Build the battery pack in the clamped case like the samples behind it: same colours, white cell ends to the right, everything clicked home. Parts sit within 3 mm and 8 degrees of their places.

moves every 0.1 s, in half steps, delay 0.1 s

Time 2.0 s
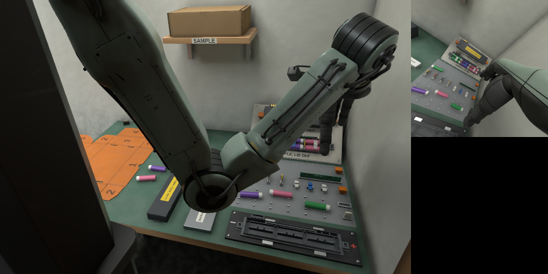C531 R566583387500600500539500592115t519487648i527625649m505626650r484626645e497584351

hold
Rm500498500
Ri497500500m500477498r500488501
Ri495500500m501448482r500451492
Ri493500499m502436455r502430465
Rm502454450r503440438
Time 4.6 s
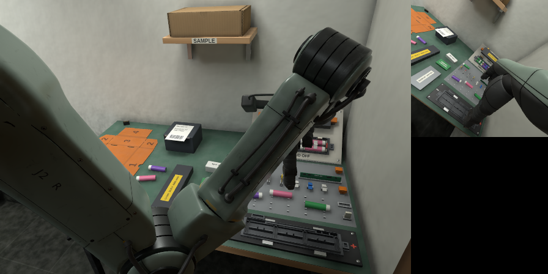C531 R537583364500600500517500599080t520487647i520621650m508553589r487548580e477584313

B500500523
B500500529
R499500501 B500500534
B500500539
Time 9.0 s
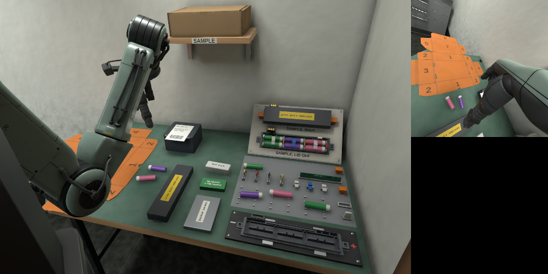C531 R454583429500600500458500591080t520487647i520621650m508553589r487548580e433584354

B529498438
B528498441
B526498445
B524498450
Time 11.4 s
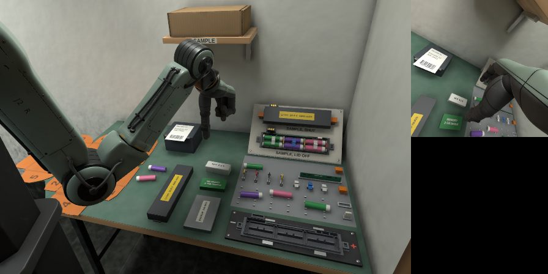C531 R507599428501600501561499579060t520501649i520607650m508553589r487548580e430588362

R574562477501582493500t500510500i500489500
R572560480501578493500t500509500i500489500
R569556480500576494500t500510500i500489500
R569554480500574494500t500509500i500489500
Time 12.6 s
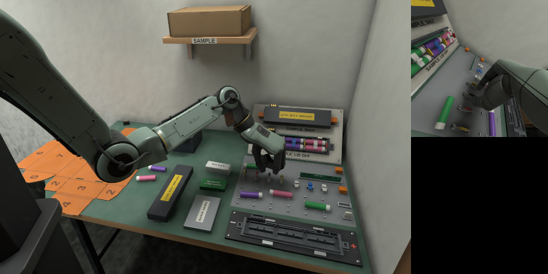C531 R543632417506600497591494458006t520537649i521572650m508553589r487548580e443583374

Rt500502500i500501500m500500501r500501500
R500500500t501507498i501495498m500499500r500500499
R500502500t499492502i498511503m500500502r500500501
R502506507t500495502i499506502
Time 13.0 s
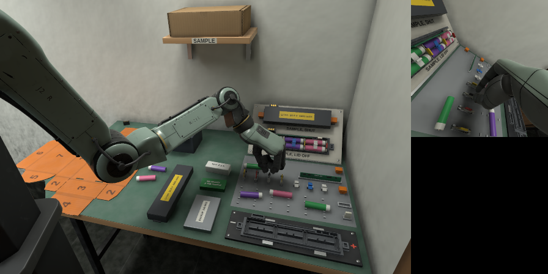C531 R543632417506600497591493458000t520545646i522565648m508552589r487548579e442583374

R502512513499502499500t499495502i498508502r500500501
R500516508
R500518503500500500500i500501500
R500516500
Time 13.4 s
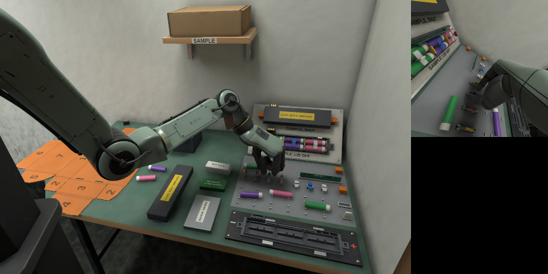C531 R543636419507600497590493458004t519539649i521572650m508553590r487548580e443582375

R501514499
hold
R500502500
hold
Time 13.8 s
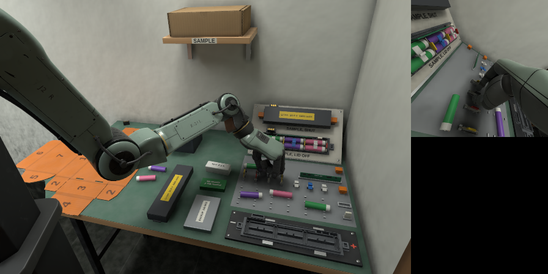C531 R543638419507600497590493458004t519539649i521572650m508553590r487548580e443582375

hold
Rt500502500i500499500
Rt500505500i500496500
hold
Rt500504500i500496500
Rt500504500i500496500
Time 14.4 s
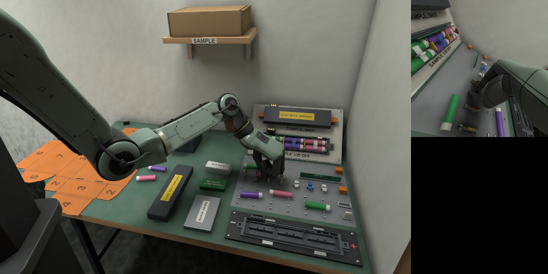C531 R543638419507600497590493458000t519544649i522569650m508553590r487548580e443582375

Rt500504500i500496500
Rt500504500i501496500
Rt500501500i500499500
Rt501504498i501496498m500499498r500500498
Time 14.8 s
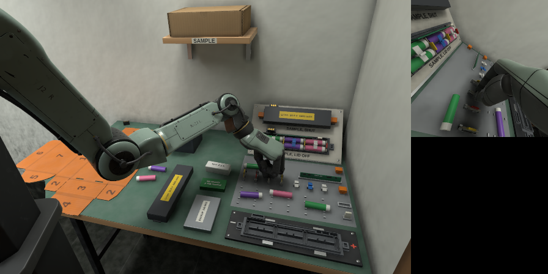C531 R543638419507600497590493458000t519547649i522566651m508553590r487548580e443582375

Ri501495498m500499496r500500496
R500498500t501506498i501494498
R500490500m500500496r500500496
R500480500t500505499m500500496r500500497
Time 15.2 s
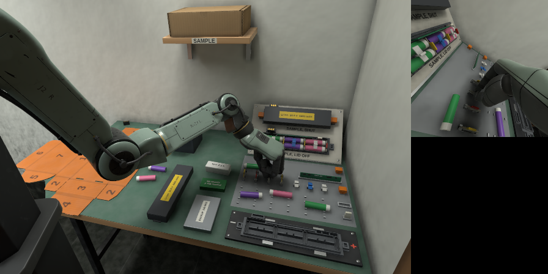C531 R543637419507600497590493458000t520547648i522565650m508552586r487548576e443582375

R500468500m500500496r500501497
R497460494m500500497r500501498
R485456472
R470460444m500501498r500501499
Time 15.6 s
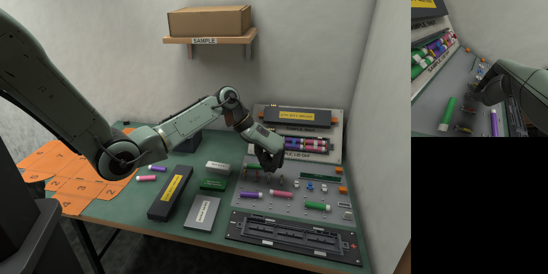C531 R543630417507600497590493458000t520547649i522565650m508552582r487549572e442583374

R457478415500502500500
R448494395
R444502391499502499500
R444502391
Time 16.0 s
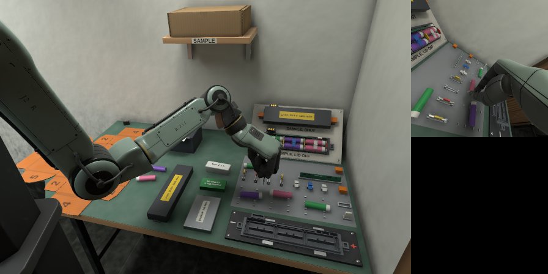C531 R533625398507600497590492457000t520547649i522565650m508553580r487550572e427589360

R444502391
R447504396497502500500
R457512415
R469520440
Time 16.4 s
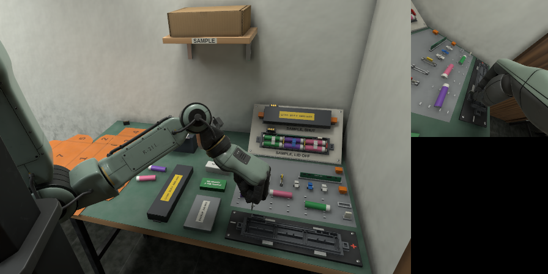C531 R521626375508600497589492456000t520547649i522565650m508553580r487550572e410590349

R487526471
R498526493
R500516500
hold
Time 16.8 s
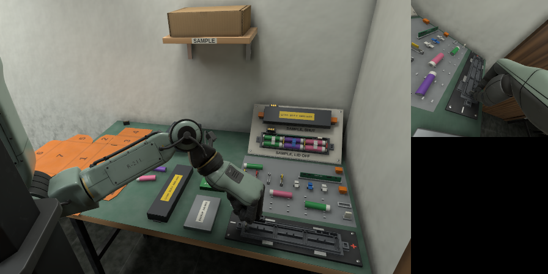C531 R519631369508600496589491456000t520547649i522565650m508553580r487550572e406590348

hold
hold
R500504500
R500508500500498500500
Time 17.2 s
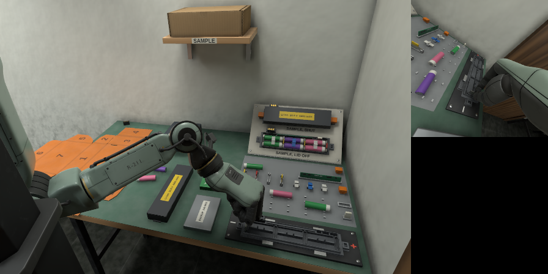C531 R518631369508600496589491456000t520547649i522565650m508553580r487550572e406590348

R500510500
R500508500
R500504500
hold
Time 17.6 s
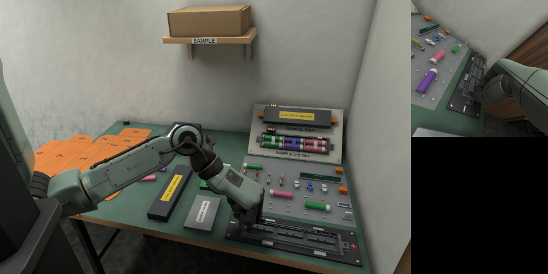C531 R519633369508600496590491457000t520547649i522565650m508553580r487550572e406590348

hold
R500504500t500503499i500498499
R499508499t499500500i500499500
R499508499t500499500i500501500
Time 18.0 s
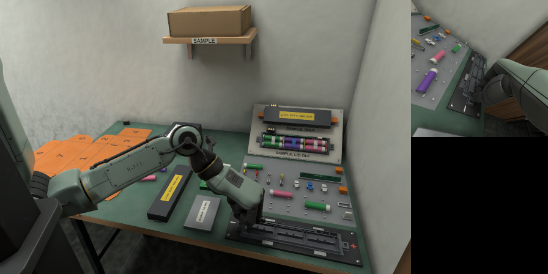C531 R519634369508600496590491457000t520547649i522565650m508553580r487550572e406590348

Rt500499500i500501500
R500500500t500499500i500501500
Rt500499500i500502500
R500496500t500495500i499505500m500500501
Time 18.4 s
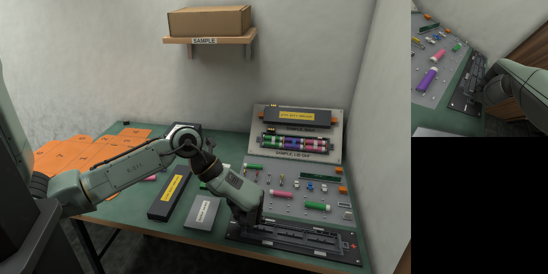C531 R518635369508600496590491457000t519545649i522567650m508553580r487550572e406590348

R500492500t500495500i499505500m500500503r500499504
R500482500i499504500m500501504r500499506
R504474504m500501504r500499506
R520472528i500502500m500500503r500499504
